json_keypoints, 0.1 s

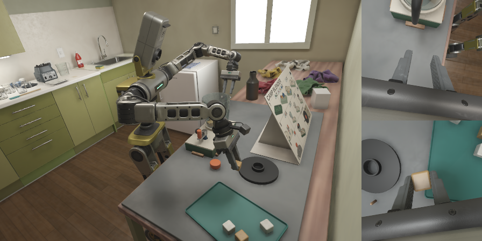R 568 -407 1090, 34 -11 -93, -20 -98 4, 29. L 459 189 1127, -14 -49 -86, -96 28 0, 33. Base. Camera 620 -995 1589, -34 82 -47, 94 32 -12
{"right": {"points": [527.5, -394.1, 1202.1, 573.1, -383.0, 1089.0, 563.5, -430.8, 1090.9]}, "left": {"points": [475.4, 247.4, 1230.4, 433.5, 196.1, 1126.9, 484.3, 181.4, 1127.1]}, "base": [0.0, 0.0, 0.000]}

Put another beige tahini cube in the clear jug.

{"right": {"points": [519.4, -340.5, 1230.0, 558.2, -328.1, 1114.8, 551.1, -373.9, 1116.8]}, "left": {"points": [475.2, 247.3, 1230.4, 433.3, 195.9, 1127.0, 484.2, 181.2, 1127.2]}, "base": [0.0, 0.1, 0.000]}
